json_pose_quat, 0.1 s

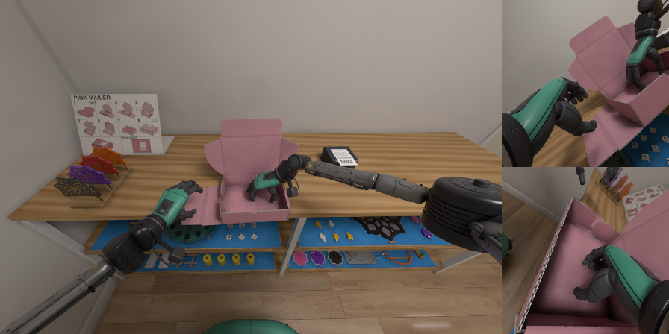R 523 -44 18, 3 1 -100, 16 99 1, 52, tips 15 13 124, 21 81 126, 4 80 125, -13 81 122, -27 83 109. L 447 176 107, 61 -23 -76, -73 22 -65, 51, tips 15 -14 124, 21 -80 125, 4 -80 125, -13 -80 122, -28 -83 109. Base. Head 0 37. Camera 120 0 546, 75 0 -67, 0 -100 0
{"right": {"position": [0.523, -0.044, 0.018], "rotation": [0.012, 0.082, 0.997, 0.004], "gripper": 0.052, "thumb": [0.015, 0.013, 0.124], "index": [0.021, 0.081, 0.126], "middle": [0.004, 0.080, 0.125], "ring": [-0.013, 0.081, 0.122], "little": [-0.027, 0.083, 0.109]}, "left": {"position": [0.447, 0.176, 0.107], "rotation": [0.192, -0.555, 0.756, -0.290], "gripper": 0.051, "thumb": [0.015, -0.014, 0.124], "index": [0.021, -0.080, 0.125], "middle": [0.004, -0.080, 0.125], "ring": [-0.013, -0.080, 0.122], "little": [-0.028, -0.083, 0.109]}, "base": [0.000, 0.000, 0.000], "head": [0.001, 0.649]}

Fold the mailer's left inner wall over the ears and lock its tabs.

{"right": {"position": [0.522, -0.045, 0.005], "rotation": [0.012, 0.079, 0.997, 0.002], "gripper": 0.038, "thumb": [0.012, 0.019, 0.124], "index": [0.021, 0.082, 0.126], "little": [-0.027, 0.082, 0.109]}, "left": {"position": [0.436, 0.187, 0.090], "rotation": [0.184, -0.503, 0.768, -0.352], "little": [-0.027, -0.082, 0.109]}, "head": [0.002, 0.649]}
